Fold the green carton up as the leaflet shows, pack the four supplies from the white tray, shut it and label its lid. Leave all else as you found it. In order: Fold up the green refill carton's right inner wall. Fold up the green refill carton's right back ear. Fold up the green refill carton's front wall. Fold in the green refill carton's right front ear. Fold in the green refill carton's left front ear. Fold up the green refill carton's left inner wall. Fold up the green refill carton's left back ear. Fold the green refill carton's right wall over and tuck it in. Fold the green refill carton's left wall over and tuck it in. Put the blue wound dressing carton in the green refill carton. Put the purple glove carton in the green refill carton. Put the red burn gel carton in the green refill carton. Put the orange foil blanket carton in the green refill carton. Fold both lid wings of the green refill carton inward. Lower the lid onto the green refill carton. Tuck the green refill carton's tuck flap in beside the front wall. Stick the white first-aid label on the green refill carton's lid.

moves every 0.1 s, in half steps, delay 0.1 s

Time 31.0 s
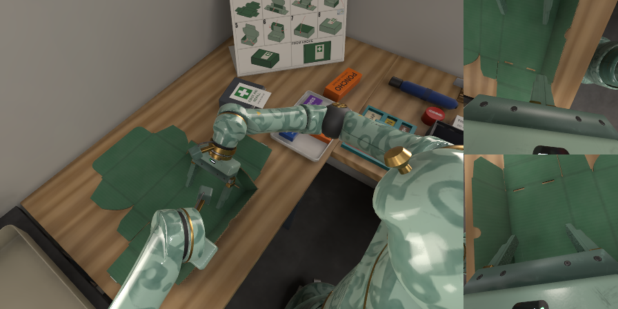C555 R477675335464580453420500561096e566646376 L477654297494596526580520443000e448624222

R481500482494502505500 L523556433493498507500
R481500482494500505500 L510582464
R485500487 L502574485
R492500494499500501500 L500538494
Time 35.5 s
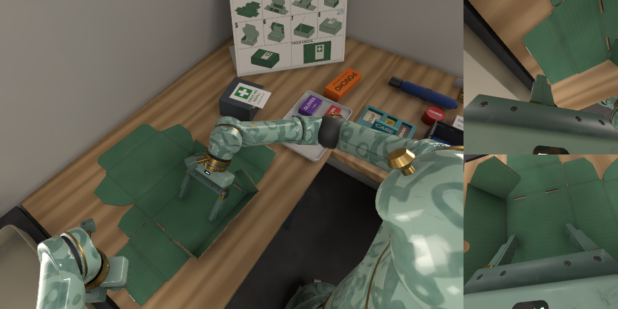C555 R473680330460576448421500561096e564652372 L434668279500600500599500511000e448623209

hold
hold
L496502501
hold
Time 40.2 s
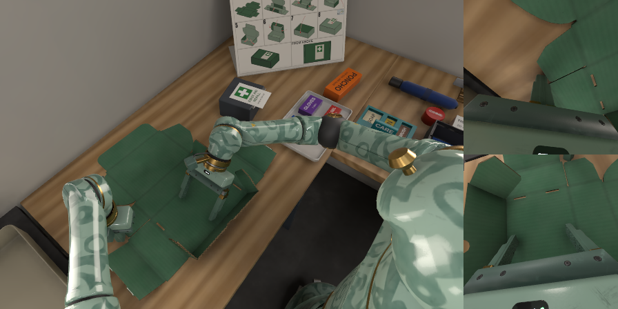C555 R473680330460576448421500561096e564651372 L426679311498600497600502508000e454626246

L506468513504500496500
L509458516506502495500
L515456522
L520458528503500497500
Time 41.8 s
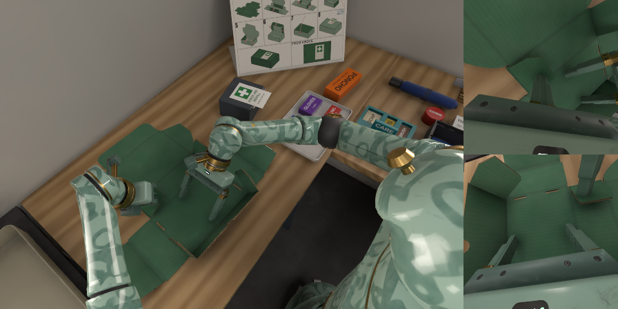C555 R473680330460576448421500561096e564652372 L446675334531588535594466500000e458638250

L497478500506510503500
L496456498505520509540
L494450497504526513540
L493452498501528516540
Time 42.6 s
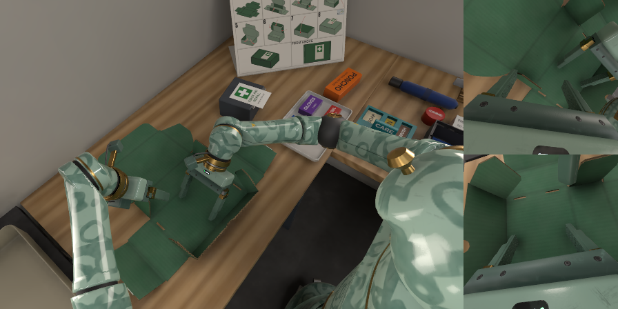C555 R473680330460576448421500561096e564652372 L445660333524593528594484470104e456623252

L473478482491530519500
L468492480489530518500
L471510480488528516500
L478526485488528516500
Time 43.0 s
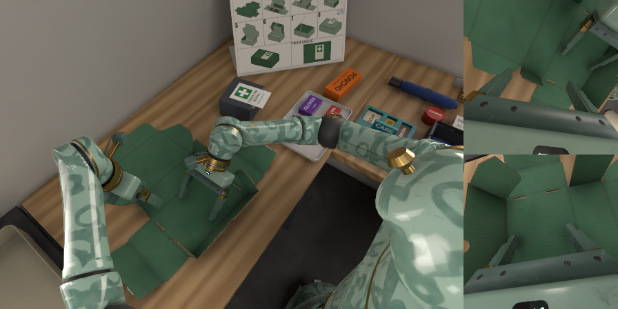C555 R473680330460576448421500561096e564652372 L440656330517597519588494453108e457617253

L486538491488530516500
L492544497489530515500
L497560500494524508500
L500570500497516503500
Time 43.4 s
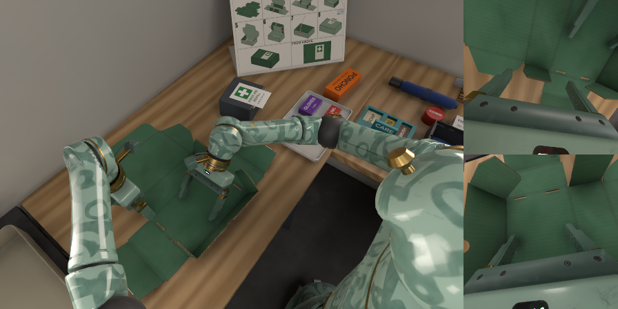C555 R473680330460576448421500561096e564652372 L437664327506600507575500434108e458618256

L500548500499508501500
L499518501
hold
L497502500501500499500
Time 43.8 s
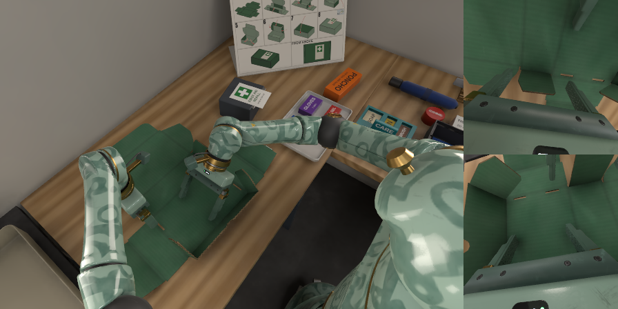C555 R473680330460576448421500561096e564652372 L437672327506600506571500430108e458621256

hold
hold
L506512495
L512518489e492520483
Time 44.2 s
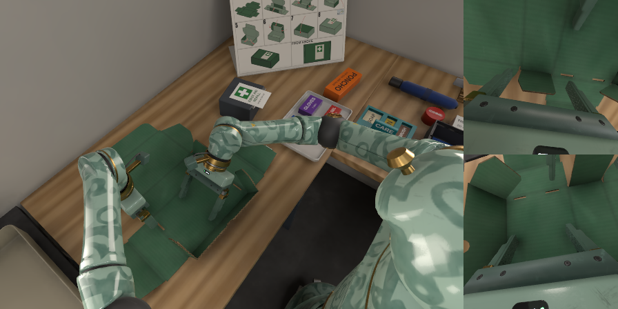C555 R473680330460576448421500561096e564652372 L437672327506600507571500430108e458622255

L512510489499500499500
L508496490497500497500
L509478492495500494500
L510464491491500490500
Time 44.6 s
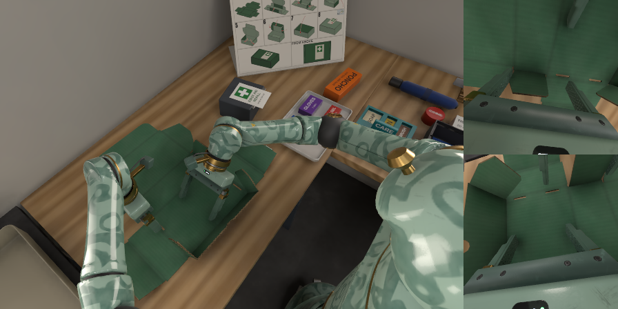C555 R473680330460576448421500561096e564651372 L440674325507600506571499430109e457623253

L518458487489500488500
L522458483488500490500
L527464476486500488500
L531470475488500487500
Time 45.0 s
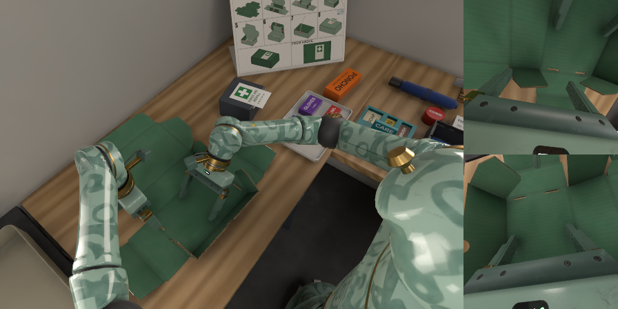C555 R473680330460576448421500561096e564651372 L443664322513599499571490430110e457615254

L534478469491500487500
L538486468495500488500
L538496465499498490500
L538504465502498490500
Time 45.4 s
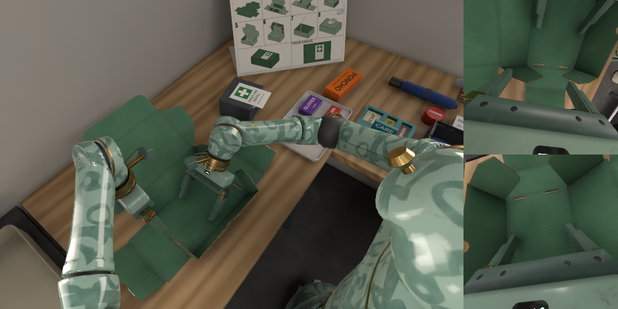C555 R473680330460576448421500561096e564651372 L449658317518598496570484431109e454614247

L538512465
L537518466500500492500e489534464
L530526473506500497500e490540463
L519530482510500505500
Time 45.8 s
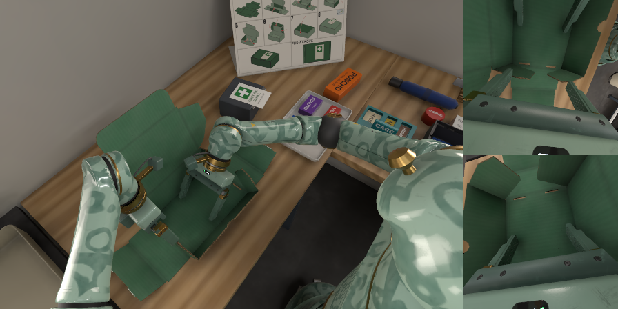C555 R473680330460576448421500561096e564651372 L457658310520598500571486430108e451620238

L506524495506500503500
L494518505500500497485
L488518511500500497500
L487520512501500499479
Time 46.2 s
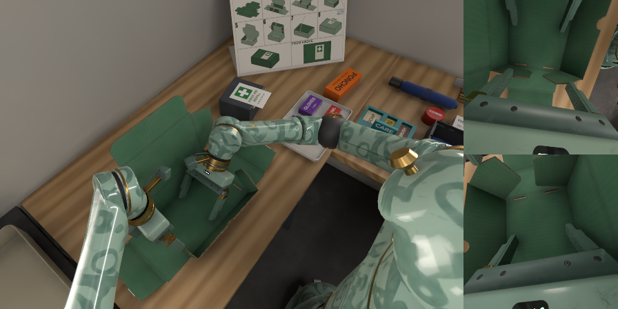C555 R473680330460576448421500561096e564651372 L458660309516599506571493430098e450622235

L487520512507500505500
L488518511510500508480
L493518507507500505500
hold
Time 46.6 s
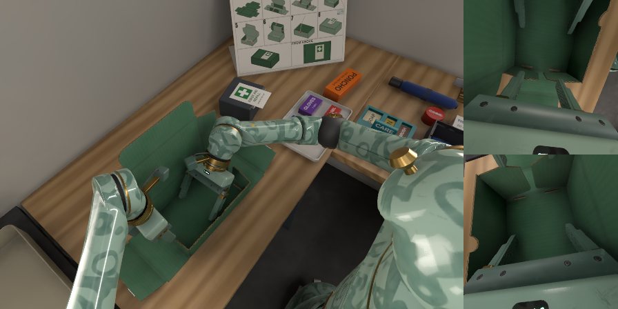C555 R473680330460576448421500561096e564651372 L456662311512599512571499430055e450624234

hold
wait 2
R499510501
R503492503503500500460
R510454508501500499460e501484513
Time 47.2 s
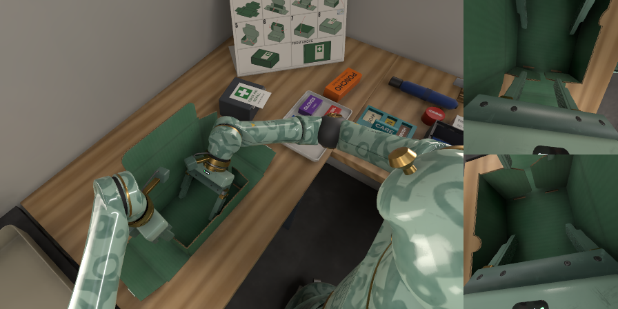C555 R473680330461576448421500561096e564651372 L455662311511598513571501430055e450624234

R518416514500504497460e500466521
R523408519496522487479e505458523
R526416525490540477500
R536436537486550472500
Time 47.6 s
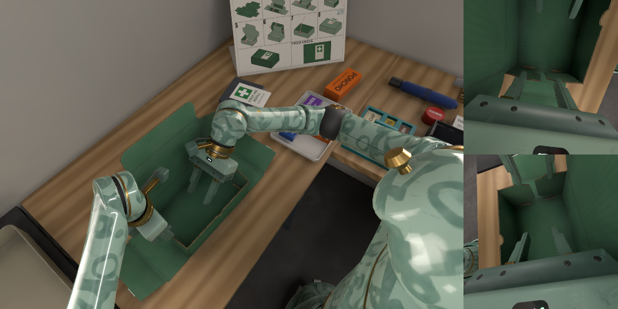C555 R476666333460577450425504566044e565645376 L455662312511598513571502430055e450624234

R549456550484552471500
R557478562486552472500
R559492568486552472500
R559500568484552474500
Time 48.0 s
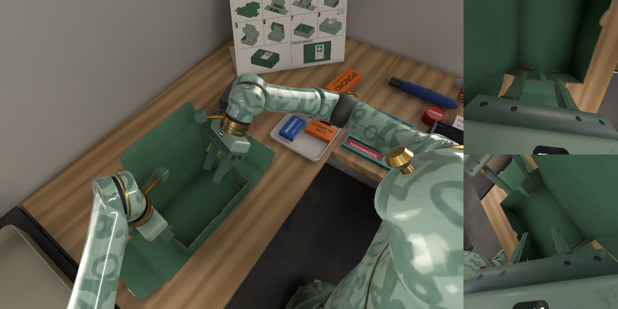C555 R486655343459581458458524587044e572640382 L455662312511598513571502430055e450624234

R559504568484554477500
R559506568484554477500
R560504569484554479500e565502512
R562502568484554479500e563502507
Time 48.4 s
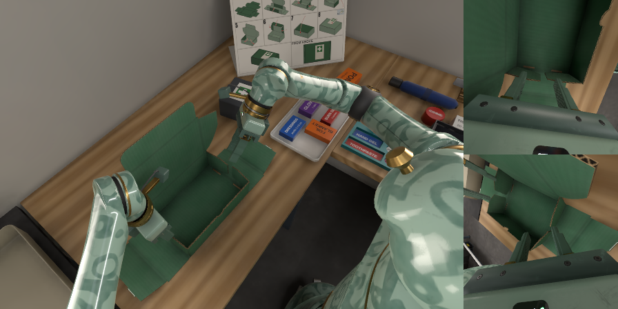C555 R499655357458584465500539592044e587639386 L455662312511598513571502430055e450624234

R561504567485554481500
R558508566484554482500
R554518565485552484500
R534546550489536488500
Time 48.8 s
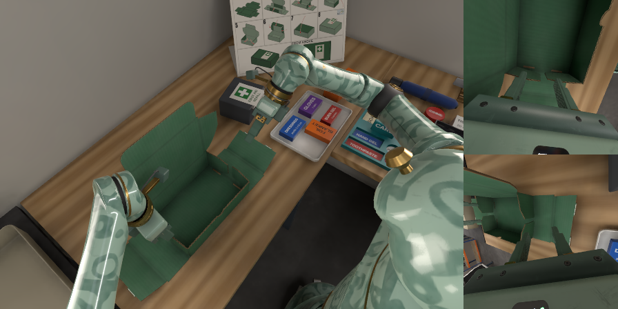C555 R513656373456586473546547576044e604639387 L455662312511598513571502430055e450624234

R514568530495518494500
R504552513499508499500
R501520504
R500502500
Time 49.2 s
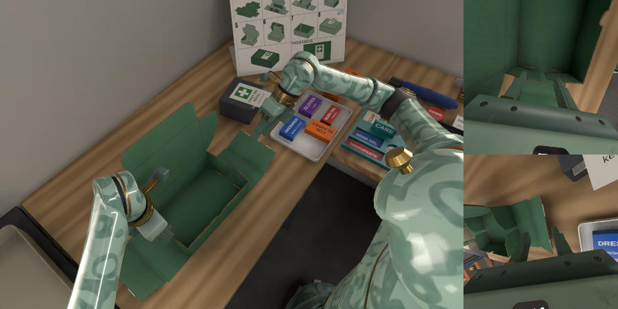C555 R517667379456587476557548567044e609642385 L455662312511598513571501430055e450624234

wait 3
R499500499
hold
R499498499
hold
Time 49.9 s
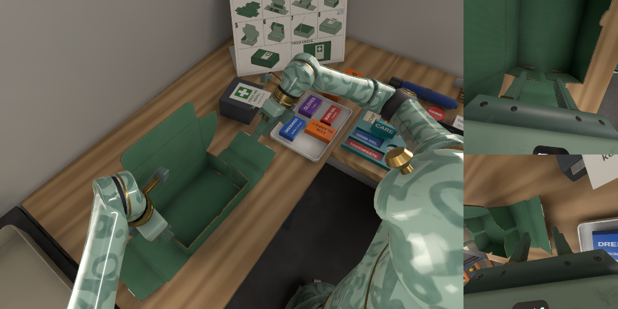C555 R517667379456587476557547567044e609642385 L455662312511598513571502430055e450624234

hold
hold
R493516495
R488530490500498497500
R484536488
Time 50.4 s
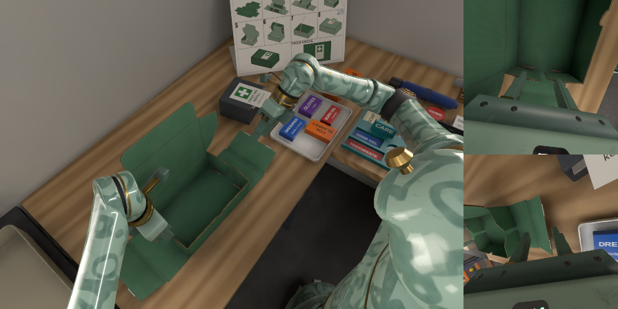C555 R516668378456587476557547567044e608643385 L455662312511598513571502430055e450624234

R484532488500500500492
R482514484500500500500
R484492482500500500481
R487486482
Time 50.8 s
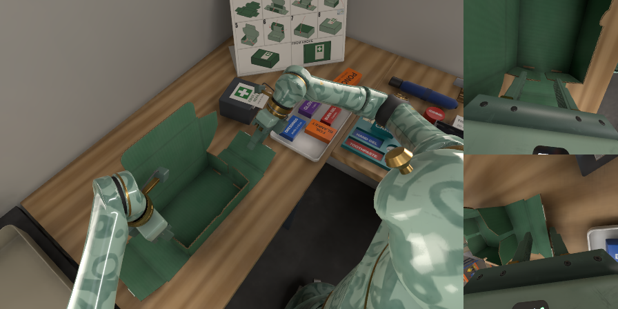C555 R512673375457587476557547567023e604646384 L455662312511598513571502430055e450624234

R488492484500500500484
R491492490501500499500
R496488496504500496500
R492474491510502496500
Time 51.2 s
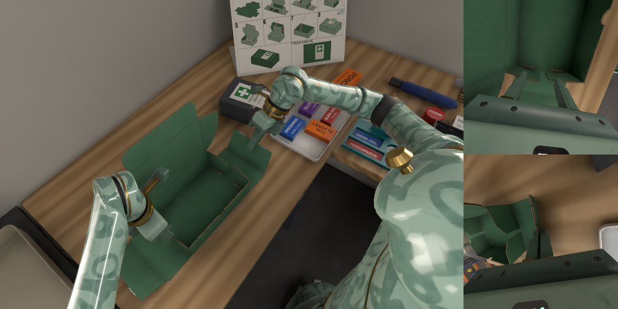C555 R510671373458588477558545568002e601645385 L455662312511598513571501430055e450624234

R488458487517502495500
R481452479523504495500
R477450475527504500500
R473454470528504501500
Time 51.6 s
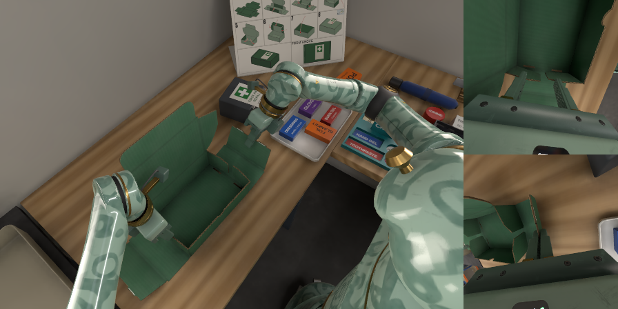C555 R508663370463592491562532572003e593638387 L455662312511599513571501430055e450624234

R469456466528504501500
R466464460527502503500
R466470460527502503500e442446499
R466478460524500500500e442438496
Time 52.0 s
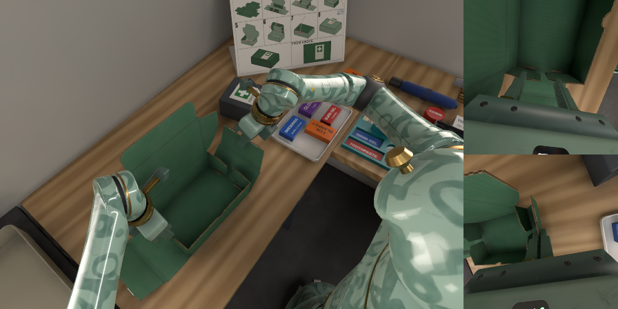C555 R503655364464593508564519574003e583632388 L455662312511598513571502430055e450624234

R465484459520498495500e438440489
R467490457517498492500e436446483
R469496460515498492533e440452479
R481494476e469464487
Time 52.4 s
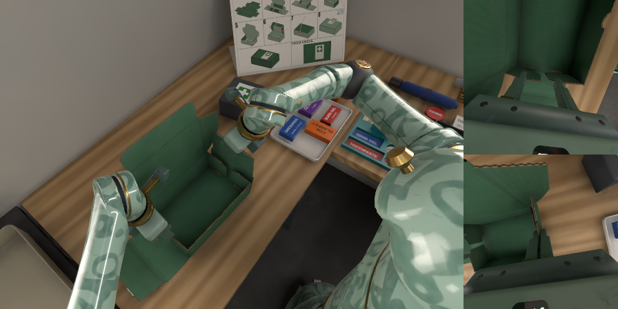C555 R496651356468592523566504575003e570618385 L455662312511598513571502430055e450624234

R496486498e504476502
R521474532491498511500e557492524
R540466558482500519500e599516537
R550478576476500524500e623538534
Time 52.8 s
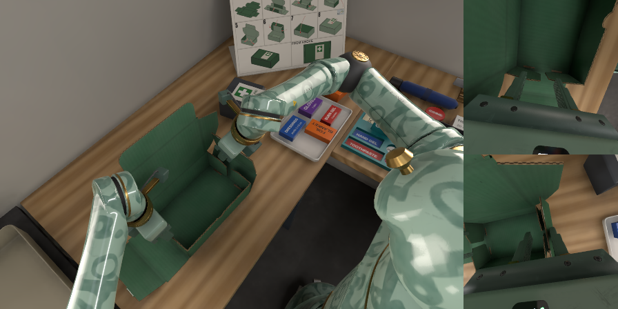C555 R497647358465591522565506576036e576614388 L455662311511598514571502430055e450624234

R550498582476500524500
R547514584478500523500
R544526584476500522500
R536540581476500522500
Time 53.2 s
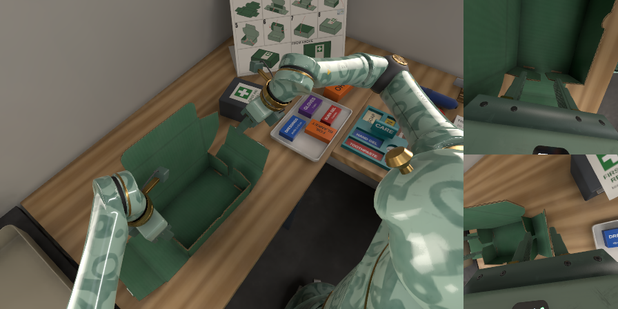C555 R507647375450586507562530573036e603624391 L455662312511598513571502430055e450624234

R526554573478502523500
R505572547484502518500
R482584516490500509500
R460582483
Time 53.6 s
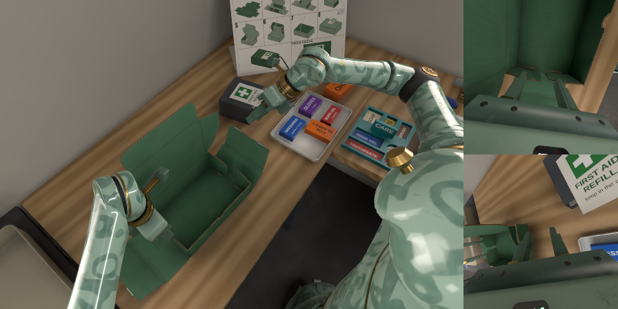C555 R511661387439579495557549566036e615631388 L455662312511598513571502430055e450624234

R451570461
R465540467
R487514485
hold
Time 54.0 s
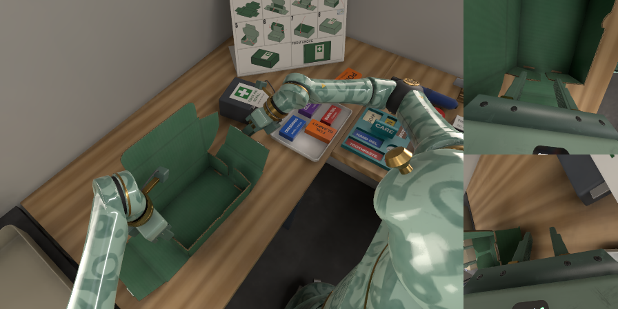C555 R504673382438578494556550566036e609637387 L455662312511598513571502430055e450624234

hold
R484476474503504503500
R467454446505508506500
R459450437507510507500
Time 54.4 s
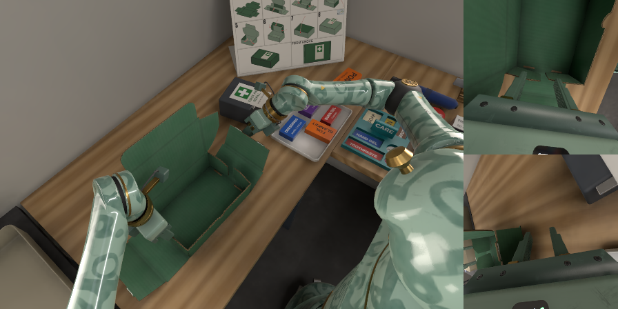C555 R503671380437578495556550566036e608637387 L455662312511598513571501430055e450624234

R455456441507508510500
R446470438505506509500
R444486435505504506503
R452500447507502502500
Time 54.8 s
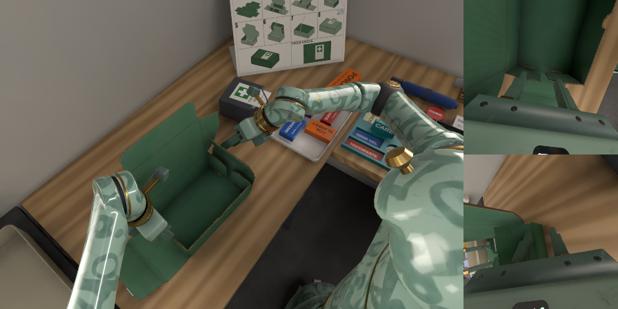C555 R491662365432573503558550565035e592639387 L455662312511598513571501430055e450624234

R466510463507500496500
R479518474510500491500
R487522482516500485500 L500512500
R492526491518500481500
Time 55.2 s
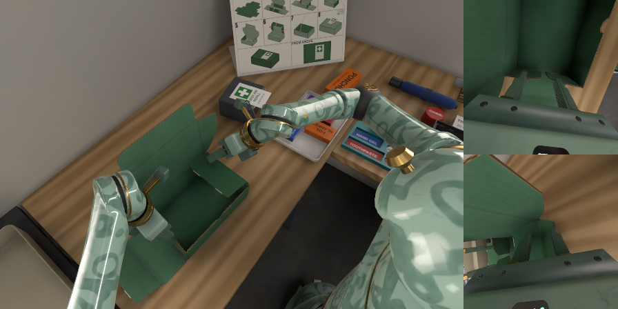C555 R485663358435575510560543567038e581638385 L455662312511599513571502430055e450624234

R496530496519498480497
R500530500521500478500e460462498
R501528501522500480500e459450499
R501526504522500480500e461452495
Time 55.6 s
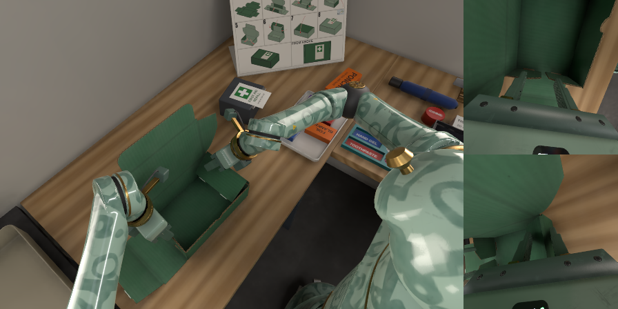C555 R484668357444581519564527572036e575634385 L455662312511598513571502430055e450624234

R501530504519500480500e459458491
R501528501519500482500e459460488
R501528501518500484500e462466488
R503518506512500489500e476472492
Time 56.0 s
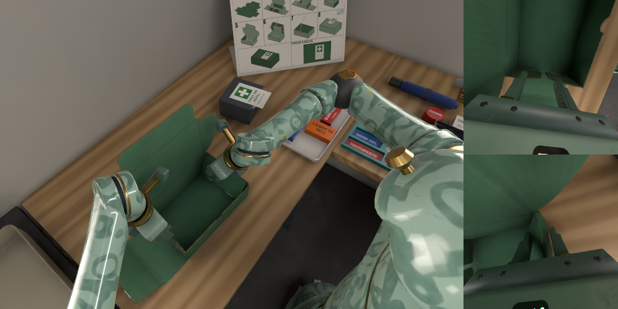C555 R484674357456583534566504575036e564622383 L455662312511598514571502430055e450624234

R507510510503500494486e499482501
R509506513e510488505
R512504516500500500464e514490506
R509502513e510490505
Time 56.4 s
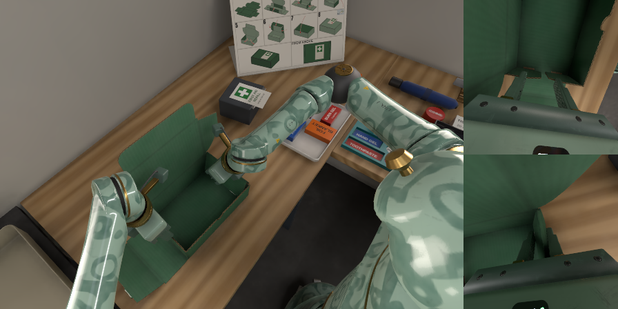C555 R485675358460584536566500575023e564619383 L455662311511598514571502430055e450624234

R503502506501500501494e503488503
R500510503e499488501
R500522503e497492500
R500530503e494502497
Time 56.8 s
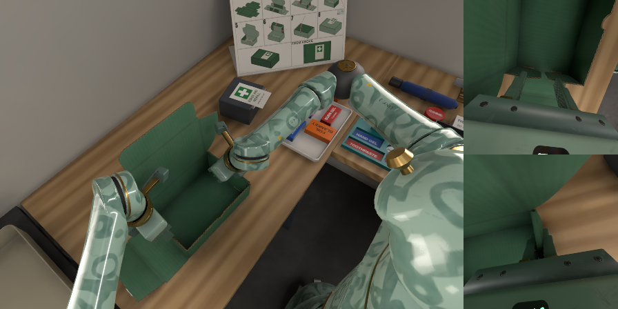C555 R486675359459584536566500575010e565616383 L455662312511598514571502430056e450624234

R500536503
hold
R498530504503496503506
hold
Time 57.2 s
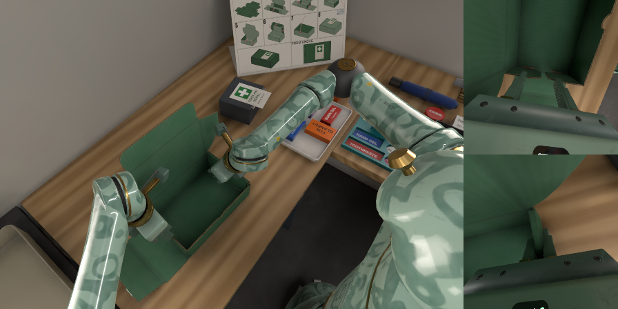C555 R487677359461585535567500574010e564615383 L455662312511598514571502430055e450624234

hold
hold
R495522507507500507500
hold
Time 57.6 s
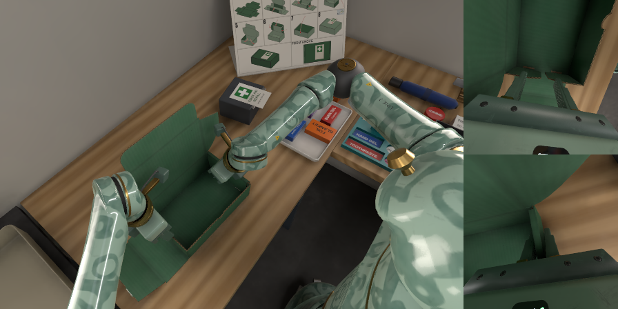C555 R487678359462586534566500575016e564616383 L455662311511598514571502430055e450625234

hold
R495522507
R495528507
R495534507e499510499
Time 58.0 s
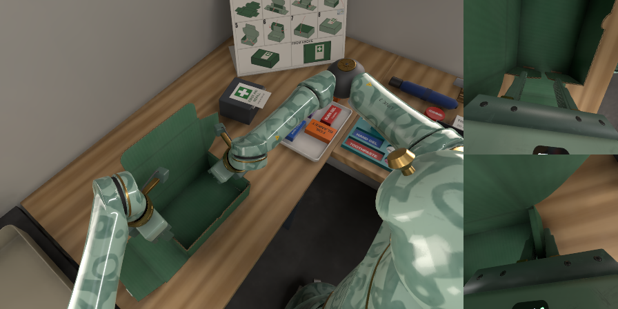C555 R487678359462586533566500575016e564616383 L455662311511598514571502430055e450625234

R497536508e496506498
R497536508e496508498
Re496512498
L500508500
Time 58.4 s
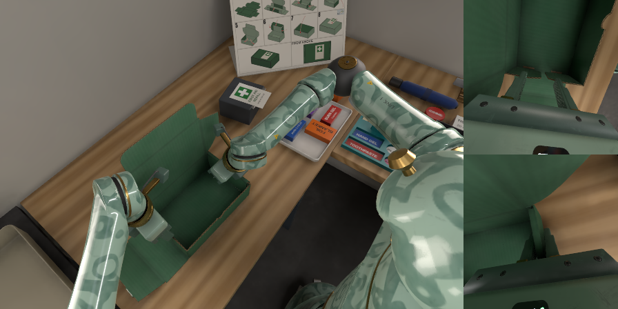C555 R487678358463587532566501575016e563613383 L455662311511598514571502430055e450625234

R495526510 L499496499
R495516510 L496482496497498497500
R495506510 L485464487500486497500
R495500510 L474452475503470494500
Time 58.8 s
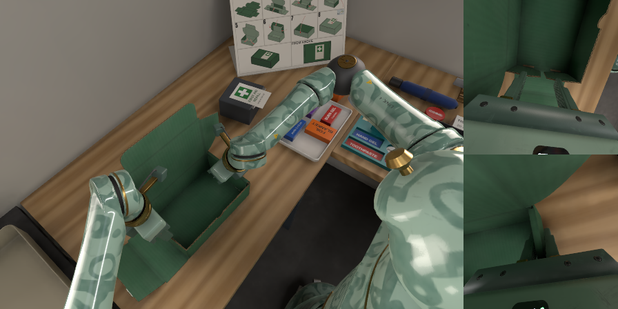C555 R487678359463587533566500575016e563613383 L454658310512598514574501433056e449622232

R495502507 L469462466505456490500
R496504504507500507484 L468478462505446487488
L468492462503440486500
L468496462502440485500e501526453
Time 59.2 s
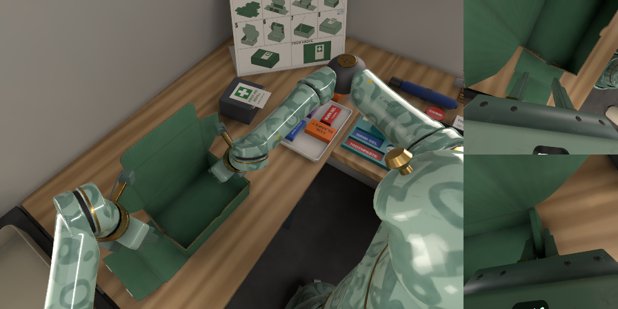C555 R487677359461585535566500575009e564612383 L448652303513597521592496460044e448622225

L471496462504442483500
L471498462504442483500
L468500462502442482500
L468502462502442479500
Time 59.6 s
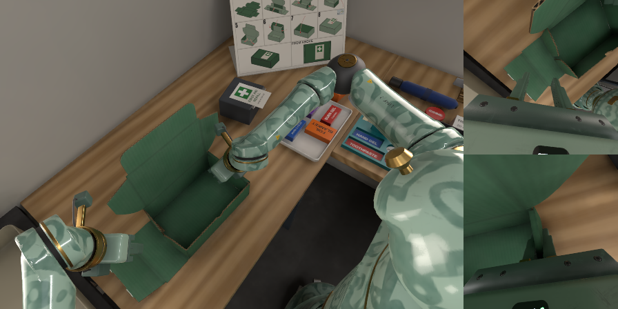C555 R487677359461585535566500575009e564612383 L441651295515594530599484502044e449627215

L469506463504442478500
L472514463503444476500
L477526469503444476500
L484540479503446476500e517546471
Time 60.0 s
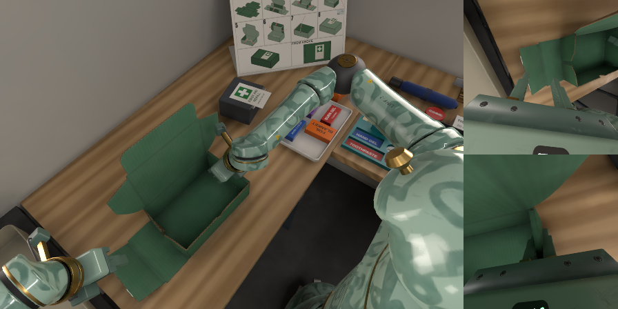C555 R487677359461585535566500575009e564612383 L435653287517591539585467541044e450632205

L495552491501450475500e519554482
L503554500501458477500
L504536504501474489500
hold
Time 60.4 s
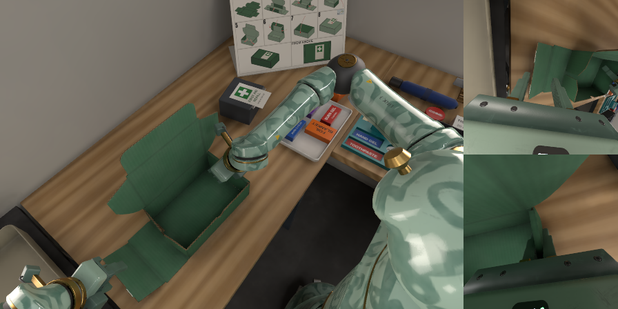C555 R487677359461585535566500575009e564612383 L434664285517587546559453566044e455644200

L500502500500500500500
L500500500
hold
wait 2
L501498501
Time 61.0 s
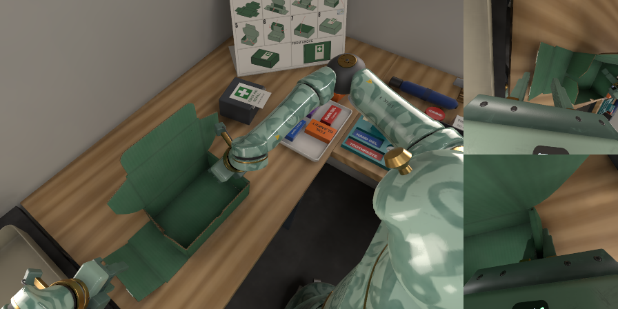C555 R487677359461585535567500575009e564612383 L434664285517587546559453566044e455644200

L504498502
hold
L500500500
hold
hold
